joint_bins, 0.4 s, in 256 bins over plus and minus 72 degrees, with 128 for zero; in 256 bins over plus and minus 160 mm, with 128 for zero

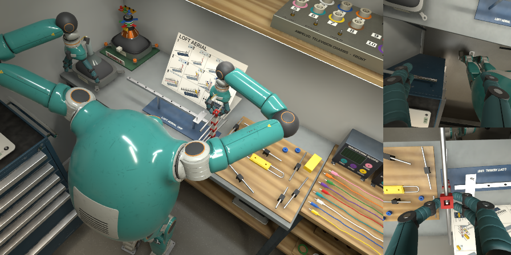R joints 96 66 -66 116 101 -92 -10, 411 -163 212, 0 2 -100, 14 99 2, 19, tips 0 -19 145, 12 17 147, -12 17 147. L joints 93 130 -51 135 -50 100 -55, 215 377 334, 0 0 -100, 0 -100 0, 126, tips 0 75 145, 12 -74 147, -12 -74 147. Torso joints 466. Base. Camera -432 -409 1186, 57 24 -78, 46 -89 6

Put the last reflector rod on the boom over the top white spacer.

127 128 127 128 127 129 128 8 128 128 128 128 128 128 128 128 128 128 128 128 128 128 128 128 255 128 128 128 128 128 128 128 128 128 128 128 128 128
